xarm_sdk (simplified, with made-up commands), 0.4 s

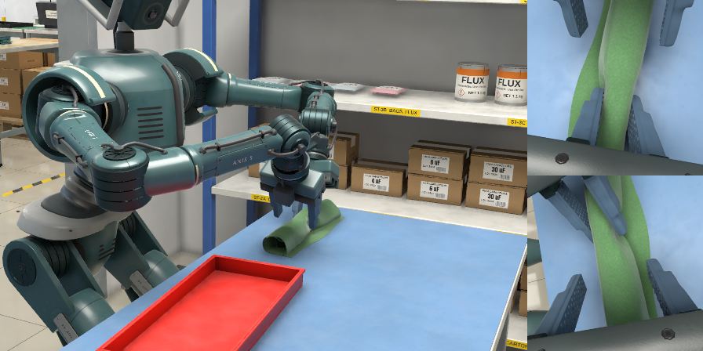R 444 -46 54, -12 52 -85, 99 -2 -15, 64. L 437 19 23, 12 -50 -86, -99 3 -15, 25. Base. Camera 944 -1285 490, -40 88 -26, 91 42 2
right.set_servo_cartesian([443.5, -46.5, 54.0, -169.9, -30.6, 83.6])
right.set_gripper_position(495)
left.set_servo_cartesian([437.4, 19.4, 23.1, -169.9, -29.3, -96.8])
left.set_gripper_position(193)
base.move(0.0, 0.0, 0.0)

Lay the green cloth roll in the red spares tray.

right.set_servo_cartesian([438.6, -45.3, 53.7, -190.9, -30.4, 93.8])
left.set_servo_cartesian([442.5, 19.0, 24.4, -190.6, -29.4, -86.5])
left.set_gripper_position(120)
base.move(0.0, 0.2, 0.0)
